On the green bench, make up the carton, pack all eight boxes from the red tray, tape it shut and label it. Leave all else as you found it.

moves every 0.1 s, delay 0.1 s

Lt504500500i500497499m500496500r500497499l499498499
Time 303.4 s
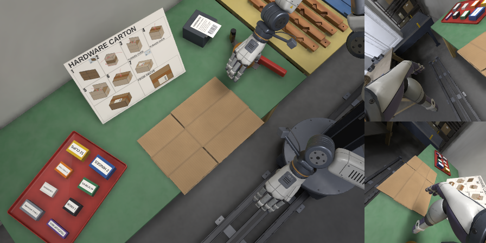C568 R554764407500600500426500433096t515488623i521606624m504606625r487607622l472604602e617657459 L562753295500600500574500567096t515512623i521394624m504394625r487393622l472396602e655702272

Lt521488500i502491496m500483495r498483493l497494496
Lt520479502i502493497m500482495r497483493l495495497
Lt516462502i503493497m501483494r497484492l495496497
Lt508466500i502493496m501483491r497485490l496496497
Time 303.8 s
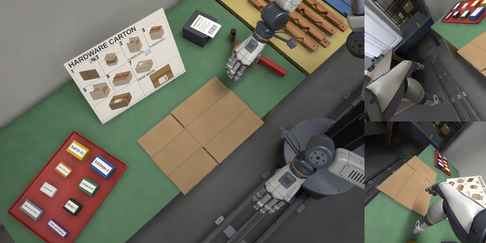C568 R554764407500600500426500433096t515488623i521606624m504606625r487607622l472604602e617657459 L562753295500600500574500567096t534498625i523389622m504378621r485378615l468391600e655702272

Lt506471498i501493496m500484490r498485489l498495496
Lt507484496i501493496m500486491r498486488
Lt508492497m500491495r499489490l499495496
Lt508495497i501493496m500495497l498495496
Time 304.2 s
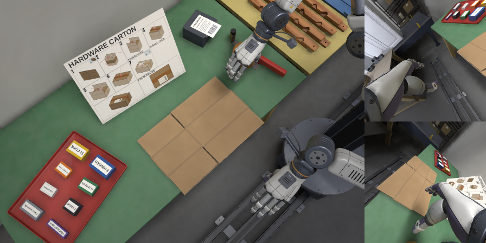C568 R554764407500600500426500433096t515488623i521606624m504606625r487607622l472604602e617657459 L562753295500600500574500567078t541466624i524385620m504361612r483362604l466388597e655702272

Lt506496497i500493496m500495497l498496496
Lt506499498i500493496m500495497r500499499l498496496
Lt510501497i500493496m500496497l499496496
Lt521498490i501494495m500496496l499496495
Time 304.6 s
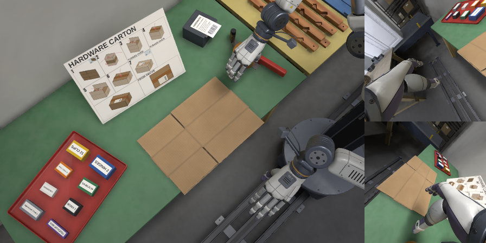C568 R554764407500600500426500433096t515488623i521606624m504606625r487607622l472604602e617657459 L562753295500600500574500567081t551461620i524377616m504352607r482355598l464383593e655702272

Lt526497486i501494495m500495496l499496495
Lt525495484i501494495m500497497l498496495
R500497500 L500497500t522493482i501494495m500498498
R500493500e500493500 L500493500t520491479i500494495l498496495e500493500
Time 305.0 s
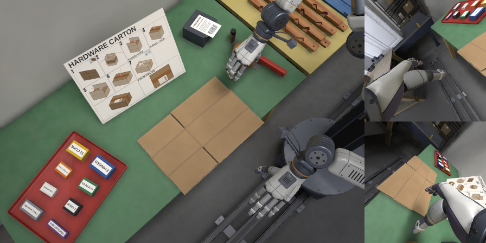C568 R554764407500600500426500433096t515488623i521606624m504606625r487607622l472604602e617657459 L562753295500600500574500567082t580458605i525374614m504348603r482355597l463380589e655702272

R500488500e499487500 L500488500t518491478i500494495l499496495e500487500
R500483500e498482500 L500484500t514490476i500494495m500499500l499496495e500483500
R500480500e500479500 L500480500t510489477i501494495l499496495e500480500
R500475500e503478500 L500475500t505492483i501494495e500477500
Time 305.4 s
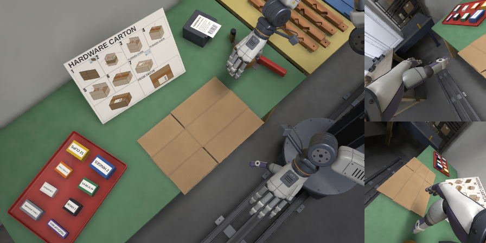C568 R554758407500600500426500433096t515488623i521606624m504606625r487607622l472604602e617653459 L562747295500600500574500567072t602446577i525370611m504346602r482355597l462377586e655697272

R500475500e504478501 L500474500t502495491i501494494e500477500
R500475500e503478501 L500475500i501494495e500477500
R500478500e500478500 L500478500i501494495e500478500
R500479500e499479500 L500480500i501494494e500479500
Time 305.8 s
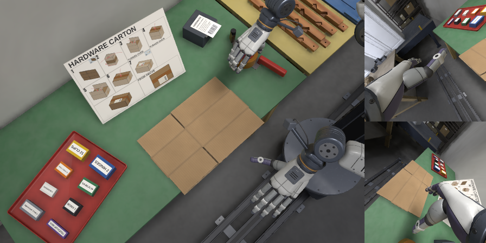C568 R554747407500600500426500433096t515488623i521606624m504606625r487607622l472604602e618643459 L562736295500600500574500567068t605439564i526366607m504346602r482355597l461375584e655687272

R500479500e500479500 L500480500t501502499i500495494e500479500
R500478500e501479500 L500478500t502503499i500495493e500478500
R500479500e500479500 L500478500i500496495e500479500
R500479500e500479500 L501479500t501501500e500479500
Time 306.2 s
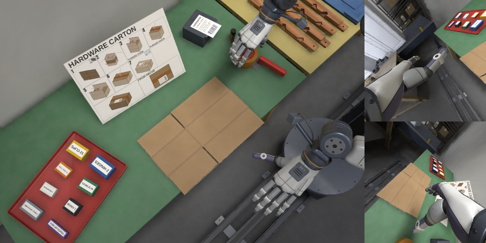C568 R554738407500600500426500433096t515488623i521606624m504606625r487607622l472604602e619634459 L562727295500600500574500567073t607441564i526359599m504346602r482355597l461375584e655678272

R500480500e500479500 L500480500t501500500e500479500
R500480500e499479500 L500480500t501500500e500479500
R500480500e499479500 L500479500t501501499e500479500
R500479500e499479500 L500479500t501501499e500479500
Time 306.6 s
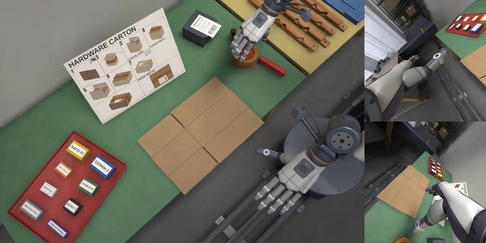C568 R554729407500600500426500433096t515488623i521606624m504606625r487607622l472604602e618625459 L562718295500600500574500567075t608442564i527357597m504346602r482355597l461375584e655669272

R500478500e500479500 L500479500e500479500
R500478500e501479500 L500479500e500479500
R500480500e500479500 L500480500t501500499e500480500
R500481500e499480500 L500480500e500480500
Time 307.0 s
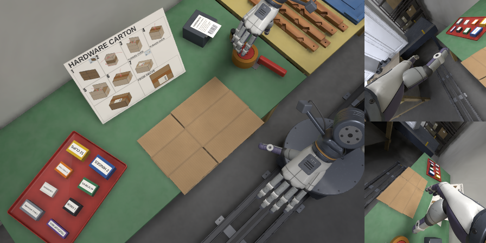C568 R554720407500600500426500433096t515488623i521606624m504606625r487607622l472604602e618616459 L562709295500600500574500567076t609442563i527357597m504346602r482355597l461375584e655660272

R500480500e499479500 L500480500e500479500
R500479500e500479500 L500479500t500500499e500479500
R500479500e500479500 L500479500t500500498e500479500
R500479500e500479500 L500479500t500499499e500479500
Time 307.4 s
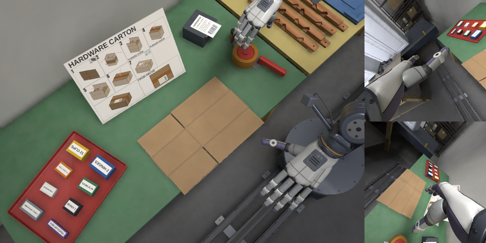C568 R554712407500600500426500433096t515488623i521606624m504606625r487607622l472604602e618608459 L562701295500600500574500567076t609442561i527357597m504346602r482355597l461375584e655651272

R500479500e500479500 L500479500e500479500
R500480500e500479500 L500479500t500499500e500479500
R500482500e498480500 L500482500e500481500
R500487500e495482499 L500487500e499484500
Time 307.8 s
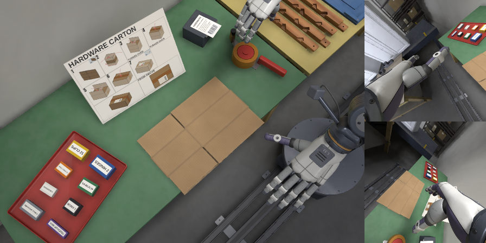C568 R554703407500600500426500433096t515488623i521606624m504606625r487607622l472604602e618599459 L562692295500600500574500567075t609441561i527357597m504346602r482355597l461375584e655643272

R500492500e496488499 L500492500e499489500
R500497500e498495500
R500499500
hold
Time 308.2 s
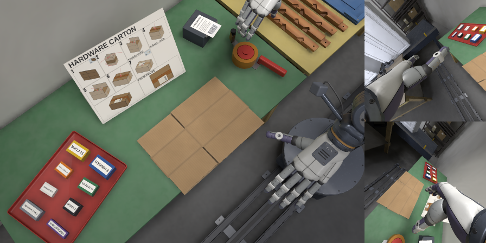C568 R554700407500600500426500433096t515488623i521606624m504606625r487607622l472604602e617594459 L562689295500600500574500567075t609441560i527357597m504346602r482355597l461375584e655638272

hold
B501500498
L500499500 B505500491
B512500482
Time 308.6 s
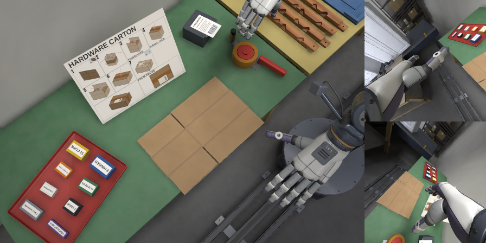C568 R554700408500600500425500433096t515488623i521606624m504606625r487607622l472604602e617594459 L562689295500600500575500567075t609441560i527357597m504346602r482355597l461375584e655638272

B518500472
B524501463
B530502454
B536503447
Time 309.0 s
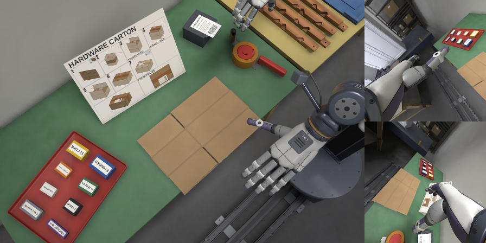C568 R551700416500600500419500441096t515488623i521606624m504606625r487607622l472604602e618594460 L548689303500600500581500559075t609441560i527357597m504346602r482355597l461375584e641638270

B540505441
B544507434
B548510429
B551514424
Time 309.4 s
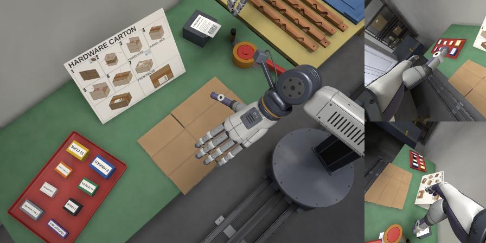C568 R548700428500600500410500457096t515488623i521606624m504606625r487607622l472604602e622594460 L524689318500600500590500543075t609441560i527357597m504346602r482355597l461375584e610638269

B553517422
B553521420
B551525420
B549527421
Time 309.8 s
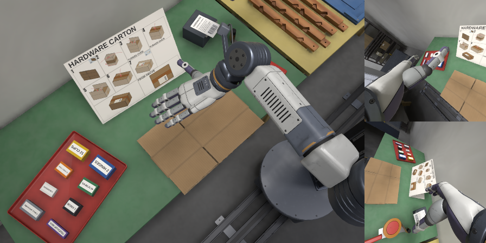C568 R550700440500600500402500480096t515488623i521606624m504606625r487607622l472604602e629594454 L499689339500600500598500520075t609441560i527357597m504346602r482355597l461375584e573638272

B546528423
B542530427
B537531430
B533529436
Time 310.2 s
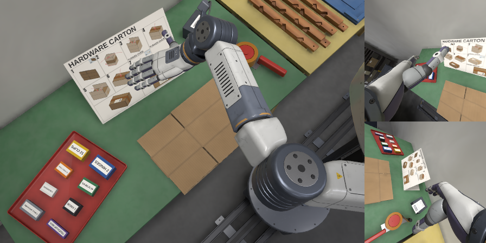C568 R556700446500600500400500501096t515488623i521606624m504606625r487607622l472604602e638594442 L487689357500600500600500499075t609441560i527357597m504346602r482355597l461375584e540638278

B528527443
B522526449
B517522457
B514517466
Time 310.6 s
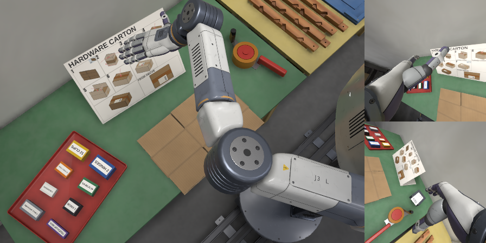C568 R567700447500600500402500520096t515488623i521606624m504606625r487607622l472604602e645594429 L481689374500600500598500480075t609441560i527357597m504346602r482355597l461375584e519638285

B510512475
B505508484
hold
hold
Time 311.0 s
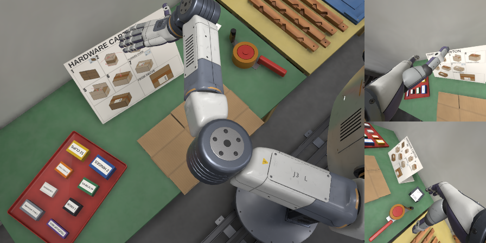C568 R571700447500600500404500527096t515488623i521606624m504606625r487607622l472604602e649594422 L480689380500600500596500473075t609441560i527357597m504346602r482355597l461375584e511638289

hold
hold
hold
hold
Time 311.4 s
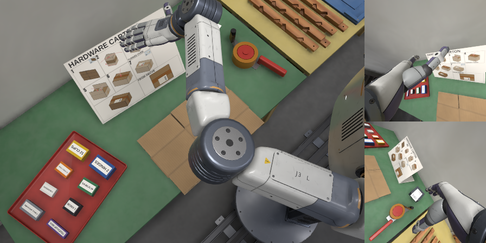C568 R572700447500600500404500527096t515488623i521606624m504606625r487607622l472604602e649594422 L481689380500600500596500473075t609441560i527357597m504346602r482355597l461375584e511638289

L510509504505498492500
L522519510511496484500
L532529515515494477500
L537534517518492472500
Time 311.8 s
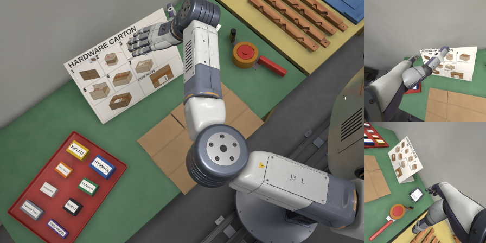C568 R571700447500600500404500527096t515488623i521606624m504606625r487607622l472604602e649594422 L487694383515598510596488476075t609441560i527357597m504346602r482355597l461375584e510641288

L539535517519491469500
L538531516519490469500
L536525514518488469500
L535520513517487468500
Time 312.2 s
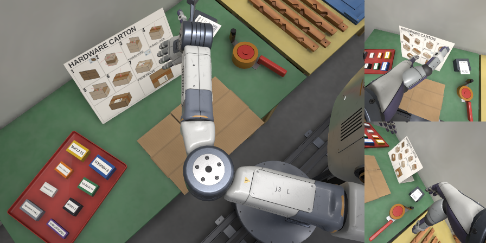C568 R571700447500600500404500527096t515488623i521606624m504606625r487607622l472604602e649594422 L505707391551577539586453481075t609441560i527357597m504346602r482355597l461375584e508659284

L533515511515486468500
L530512509514486468500
L526509507513486468500
L522507506512485467500
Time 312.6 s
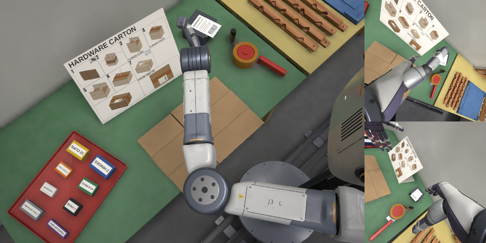C568 R571700447500600500404500527096t515488623i521606624m504606625r487607622l472604602e649594422 L519712396567537564560422483075t609441560i527357597m504346602r482355597l461375584e509677279

L518504504510485467500
L515503502509484467500
L512502500508484467500
L509503498507484467500
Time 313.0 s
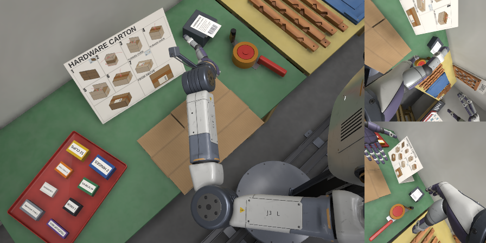C568 R571700447500600500404500527096t515488623i521606624m504606625r487607622l472604602e649594422 L526712399558496581521404480075t609441560i527357597m504346602r482355597l461375584e515694273

L505503497507485467500
L503504495506484467500
L500506493505484467500
L498507492505485467500
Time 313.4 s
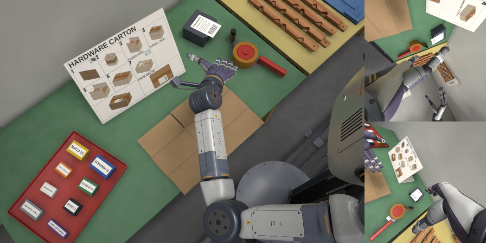C568 R571700447500600500404500527096t515488623i521606624m504606625r487607622l472604602e649594422 L527712397528467590480406471075t609441560i527357597m504346602r482355597l461375584e523708267

L495509490505484466500
L494511488504484466500
L493513485503485466500
R498501500500500501500 L493516484503485467500
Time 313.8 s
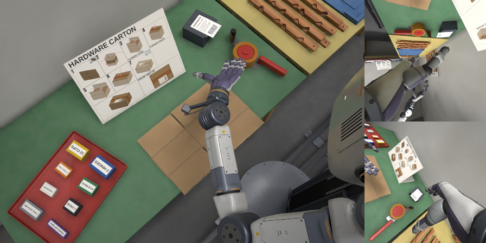C568 R571700447500600500404500527096t515488623i521606624m504606625r487607622l472604602e649594422 L523716393487457589446427457075t609441560i527357597m504346602r482355597l461375584e532718260

R489509498499502507500 L493519482503484467500
R477519497498505515500 L493522481503484467500
R463533496497509523500e498549546 L493525479502485466500
R454543495497512526500e496575558 L494526479502485467500
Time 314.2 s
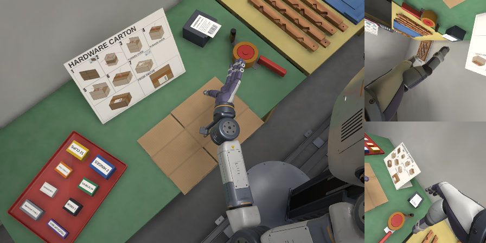C568 R564705446485599498406486531096t515488623i521606624m504606625r487607622l472604602e648598427 L518724385449470580430461441075t609441560i527357597m504346602r482355597l461375584e541725252

R452550492497515523500 L496527478502485468500
R454550489497517519500 L498527477502485470500
R457549485497517514500 L499528475501485471500
R460548482497517509500 L501529473501486472500
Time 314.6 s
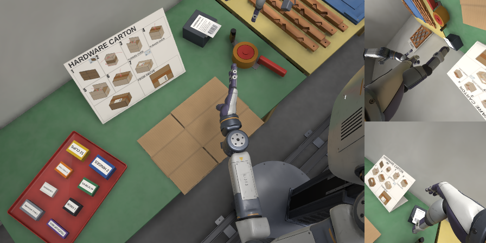C568 R543725442455589500423462552096t515488623i521606624m504606625r487607622l472604602e643632450 L516737375425498566434495425075t609441560i527357597m504346602r482355597l461375584e547727245

R461548480496516504500 L504531473501486472500
R461550476495515500500 L506533471501485471500
R460552471495514496500 L509535469501483470500
R459552464494512493500 L513537466501482469500
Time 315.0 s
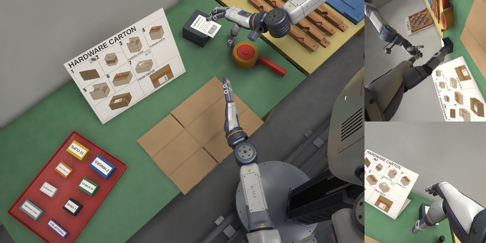C568 R527746434452588505439463570096t515488623i521606624m504606625r487607622l472604602e636678451 L517752362419532549455520413075t609441560i527357597m504346602r482355597l461375584e554728237

R458551458494509490500 L516538464501481468500
R460548454494506487500e446556460 L520538462500481468500
R462546451494504484500e442543459 L524538460499480468500
R464543448494501482500e442533456 L528537459499480469500
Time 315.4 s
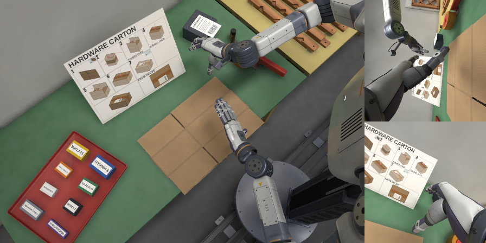C568 R511767416468595501443479580096t515488623i521606624m504606625r487607622l472604602e617710436 L525769346432567528494533406075t609441560i527357597m504346602r482355597l461375584e566730230

R466540445494498481500e443525454 L532536459498479469500
R468535442494496481500e443516453 L536533459497479470500
R472531443495494481500e446509453 L540532457496479470500
R478523453497494485500e457502460 L543529457496478470500
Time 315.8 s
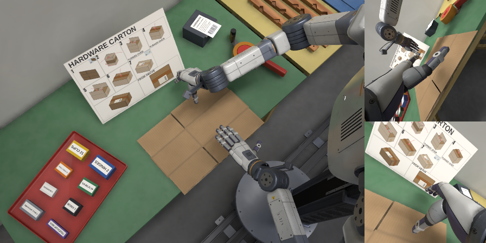C568 R499783395492599493439500579096t515488623i521606624m504606625r487607622l472604602e592722417 L538783330458590511531525408075t609441560i527357597m504346602r482355597l461375584e579729222

R486515467498495489500 L542527459496479472500
R494507484 L536522467496483478500e518491486
L526515476497488485500
L513508488498494492500
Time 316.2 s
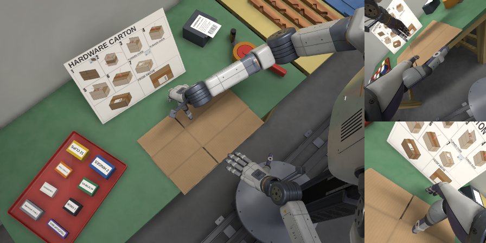C568 R493790380509599490435514574096t515488623i521606624m504606625r487607622l472604602e578722404 L558796311498600499564500423075t609441560i527357597m504346602r482355597l461375584e589726215

hold
L499500500
hold
L500500500
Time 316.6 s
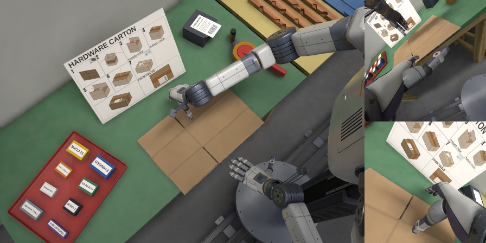C568 R493790381509599490435514574096t515488623i521606624m504606625r487607622l472604602e579722404 L560797309502600498566497425075t609441560i527357597m504346602r482355597l461375584e591725213

R501508500 L499506501
R501519499 L497515503
R501526497 L495523504
R501527497 L493526504
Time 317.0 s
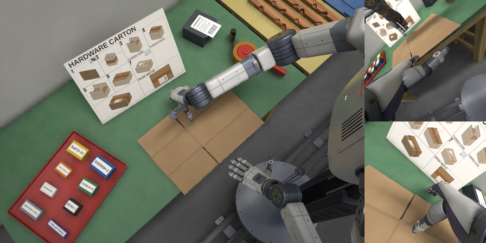C568 R493795380509599490435514574096t515488623i521606624m504606625r487607622l472604602e579723403 L560801310502600497566497425075t609441560i527357597m504346602r482355597l461375584e591726214

R503521496 L494523504
R505512494 L495517504
R506507494500500500500 L497510503
R505506495
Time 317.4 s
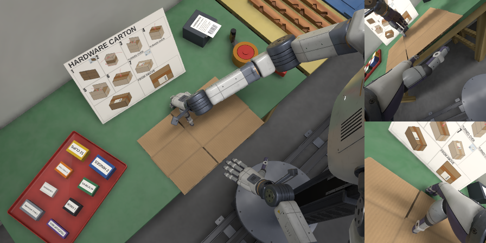C568 R495802378509599490435514574096t515488623i521606624m504606625r487607622l472604602e579724398 L557810311502600497566497425075t609441560i527357597m504346602r482355597l461375584e590729219

R503505497 L498500502
L495500505
L494500507
L494500507
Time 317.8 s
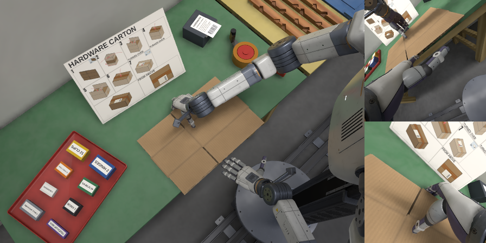C568 R496804377509599490435514575096t515488623i521606624m504607625r487607622l472604602e580725398 L556810313502600497566497425075t609441560i527357597m504346602r482355597l461375584e590729221

L496500505m500499499
Lm500496495
Ri500498501 L497500503505500504500m500495493
Ri500497501 L495500504512500511500
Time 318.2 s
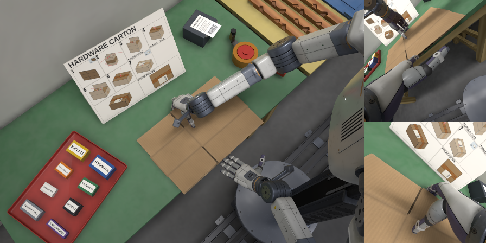C568 R496804377509599490435513575096t515488623i521608623m504607625r487607621l472604602e580725398 L555810314501600498566498425073t609441560i527357597m504349605r482355597l461375584e589730222

L494500507517500515500m500495493
Ri500495502m500498501 L493499510518500515500m500493490
L492498511510501508500m500492489
Ri500495502 L492498510499501499500m500491489e480504501
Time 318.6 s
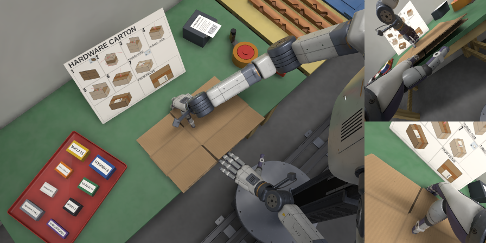C568 R496803378509599490435514574096t515487623i521608623m504607625r487608621l472604602e579725398 L552810318483597520564526428074t609441560i527357597m504348602r482355597l461375584e603730224

L491504508492500494500m500496497e459505498
Ri499494502m500497500 L494514504490500492500m500501503e461506504
Rt501502501 L498521501491500493500m500505507e473505508
Rm501498500 L500523500494500495500m500506507r500500499e484505510
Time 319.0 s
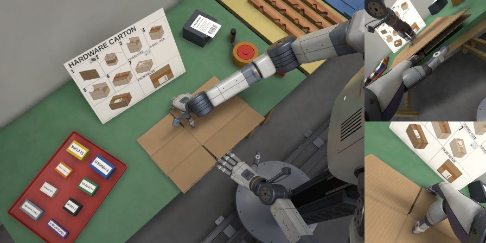C568 R495803378509599490435514575096t515487623i521606624m503606625r487607622l472604602e579725398 L549814320490599511565514426076t609441560i527357597m504344600r482355597l461375584e594732226

Rt500501500 L501516500497500497500m500501501r500501500e492503508
Ri500494502 L501513498496500496500i501501502m501500501r501502501e493502504
Rt500499500 Li501504504r501505506e490502503
Ri500493503 Li502507509m502504505r502509510
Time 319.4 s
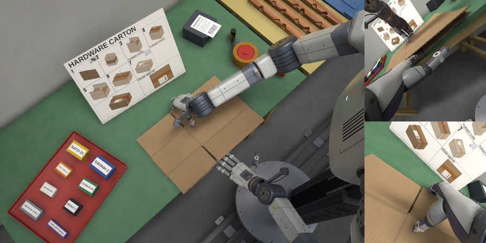C568 R496803378509599490435513575096t515489623i521608623m504607625r488608621l472604602e579725398 L549817320490599511565514426079t609441560i526353593m504341595r482352593l461375584e592733228

Ri500493503 Li502508509m502503505r502507509
Ri500492503m500497501 Li502511511m502502503r501507509
R499501500 Li502507507m502500499
R493498507i500492503 Li501508508m502498498r500507509
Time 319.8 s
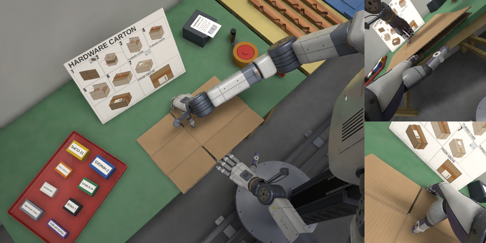C568 R496803378509599490435513575096t515488623i521607624m504607625r488607621l472604602e579725398 L549817321490599512565516426077t609441560i527355595m505342597r483353595l461375584e593733228

R488491513 Li500510510m501498496r500510511
R488477514m500501500 Li499511512m500497495r499510510
R495467511498503500500i500504499e500492519 Li499511512m499501501r498506506
R509462509494510500500i500507498m500502499 L502510498i499510511m498508509r498504504
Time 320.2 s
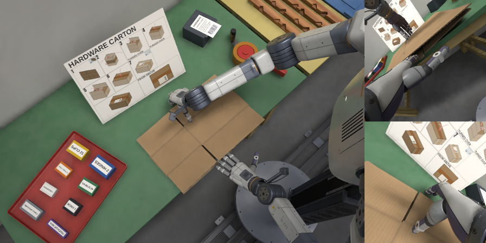C568 R492799381509599490435514574096t515488623i521598627m504604626r488607622l472604602e578724400 L549817321490599512565516426078t609441560i527356596m505341594r483354596l461375584e593734228

R524467510489517500500 Li499512512m498513515r499506505
R539480511484525500500 Li500510510m499513514r500507508
R548492512481530501500 L502511497494500495500i501509509m500511512r501508508
R551498511480532501500i500501500 Li502507507m501510511r503507508
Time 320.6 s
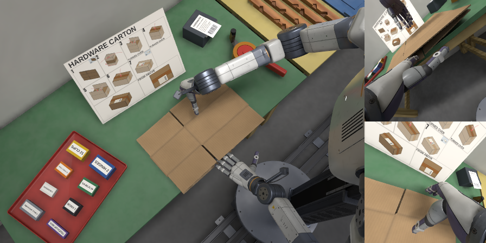C568 R504785385502595470458528586096t515488623i521605624m504606625r488607622l472604602e588724410 L549816321490599512565516426075t609441560i526357598m503345599r481356597l461375584e593734228

R551499511479532501500e556507515 Li503506506m502509510r504506507
R551499511479532501500 Li504505504m503508509r505506507
R552499511479532501500 Li504504503m503507509r505505506
R553499510479532500500 Li503503503
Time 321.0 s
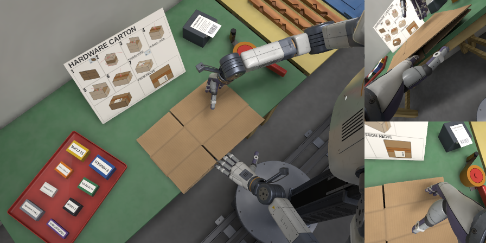C568 R522783388483585450493550586096t515488623i521604625m504606625r488607622l472604602e612727416 L549816321489599512565516426075t609441560i527357597m505345599r483355598l461375584e594734228

R552499509480531500500 Lm500510511r503506506
R552499509480532501500 Li500503504m498509510r501503503
R550501508480531501500e566485493 Li498504505m496506508r499502501
R544509506483527501500 Li497504505m495507508r498502502
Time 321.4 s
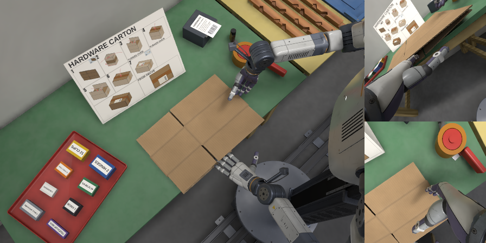C568 R546782391452565442531575558096t515488623i521604625m504606625r488607622l472604602e640726415 L549817321489599512565516426077t609441560i528356596m506343598r484354596l461375584e594734229

R531517503487520501500 Li497505507m495508509r497504504
R515526500493511500500 Li498507508r498506506
R501528498498504500500 Li500508509m499509510r501508509
R493521496 Li503508509m502510512r503509510
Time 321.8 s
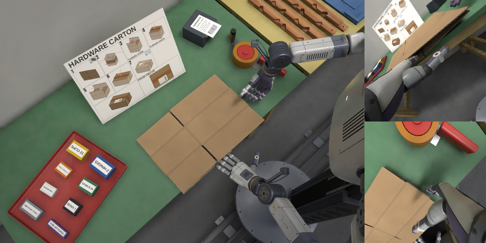C568 R557789392437556446542583537096t515488623i521604625m504606625r488607622l472604602e657722409 L549817321490599512565516425077t609441560i524356596m502343598r480354596l461375584e593734229

R492512495 Li505506507m504511513r506506508
R492504495 Li507504503m506512513r507507508
R493498496 Li508499497m506508509r507507507
R494492497 Li507496494m504504505
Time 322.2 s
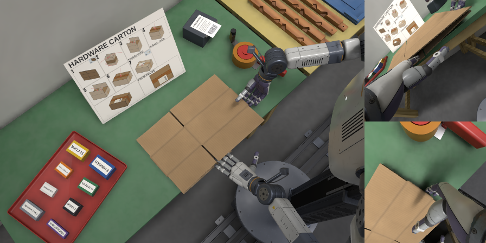C568 R554793390437556446542583537096t515488623i521604625m504606625r488607622l472604602e654725406 L549816321489599512565517426075t609441560i528357598m506344600r484355598l461375584e594733228

R496489497499500500500 Li504495494m501503504r503506506
R495485497 Li499495493m498502502r500507507
R493481495499500501500e497499505 Li494497495m495500500r497509509
R489477492498500502500 Li494503504m494499499r496511511
